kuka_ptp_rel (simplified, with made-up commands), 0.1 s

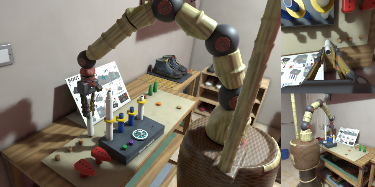R joints -20 25 29 78 1 48 21, 632 224 156, 0 2 -100, 3 100 2, 22. Torso joints 252. Camera -84 816 741, 51 -73 -45, -80 -60 6

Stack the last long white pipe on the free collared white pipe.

PTP_REL {A1 0.17, A2 -1.27, A3 -0.66, A4 0.35, A5 -0.02, A6 1.57, A7 -0.13}
GRIP(9.9)
